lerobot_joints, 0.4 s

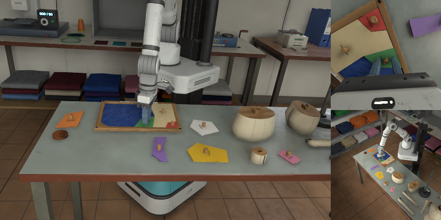R joints -36 38 123 0 19 -85, 411 255 769, 0 0 -100, 86 52 0, 30. Torso joints 467. Base. Camera 1059 948 1294, -66 -60 -45, -70 71 7
{"j1.pos": -36.0, "j2.pos": 38.0, "j3.pos": 122.7, "j4.pos": 0.3, "j5.pos": 19.3, "j6.pos": -85.3, "grip.pos": 28, "t1.pos": 466.8, "forward.pos": 0.0, "left.pos": 0.0, "turn_left.pos": 0.0}

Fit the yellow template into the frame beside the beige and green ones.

{"j1.pos": -37.1, "j2.pos": 34.4, "j3.pos": 122.1, "j4.pos": 0.2, "j5.pos": 23.6, "j6.pos": -81.6, "grip.pos": 28, "t1.pos": 466.9, "forward.pos": 0.0, "left.pos": 0.0, "turn_left.pos": 0.0}
